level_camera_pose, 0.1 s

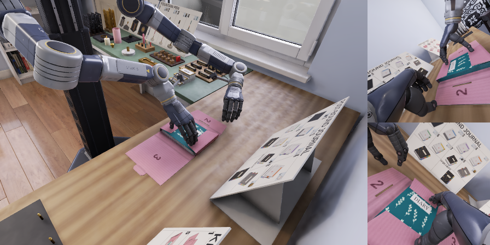R 24 542 583, 2 100 -1, 78 -2 -62, 96, tips 16 -9 123, 21 106 124, 4 107 125, -13 107 121, -28 105 102. L 202 533 676, -13 85 -51, 22 53 82, 32, tips 15 -23 125, 21 -70 125, 4 -70 125, -12 -71 122, -28 -73 109. Base. Camera 1324, 3 64 77, 100 -5 0
R506635396502600499578498438096t500500500i500500500m500500500r500500500l500500500 L550633419487585449522553582032t500500500i500500500m500500500r500500500l500500500 B500500500

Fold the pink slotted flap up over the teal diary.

R506636396501600500578499438096t500501500m500494502 Li500500499l500500501
